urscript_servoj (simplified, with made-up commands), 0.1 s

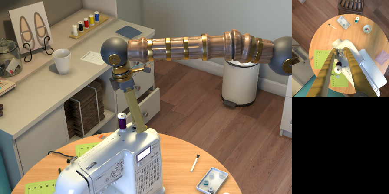R joints 0 43 49 -4 99 -19, 1024 -17 343, -20 -6 -98, -33 94 0, 32. Camera 930 1357 1454, 4 -81 -59, -100 -3 -3
servoj([-0.0037, 0.7560, 0.8535, -0.0649, 1.7307, -0.3376])
rq_move(197)

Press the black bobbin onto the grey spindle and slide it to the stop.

servoj([-0.0037, 0.7539, 0.8468, -0.0649, 1.7356, -0.3379])
